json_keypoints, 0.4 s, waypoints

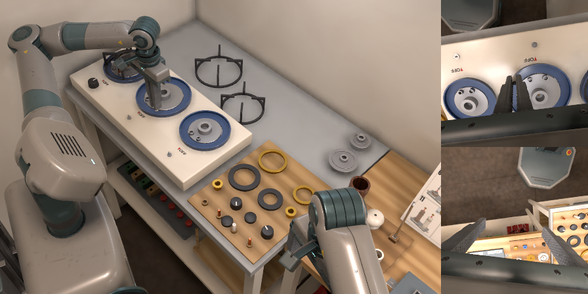R 431 -261 274, 0 0 -100, 0 100 0, 128. L 385 490 118, 0 -2 -100, -28 96 -1, 8. Base. Camera 108 -522 1135, 28 58 -77, 90 -44 0
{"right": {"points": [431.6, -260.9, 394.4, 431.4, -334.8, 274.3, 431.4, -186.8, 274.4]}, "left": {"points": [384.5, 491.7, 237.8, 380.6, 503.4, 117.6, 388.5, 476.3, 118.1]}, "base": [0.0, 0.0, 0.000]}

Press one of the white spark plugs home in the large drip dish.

{"right": {"points": [431.9, -260.8, 394.4, 431.4, -334.8, 274.3, 431.5, -186.8, 274.4]}, "left": {"points": [381.7, 573.1, 227.5, 378.7, 582.9, 107.5, 384.4, 563.7, 107.5]}, "base": [-0.2, 0.1, 0.000]}
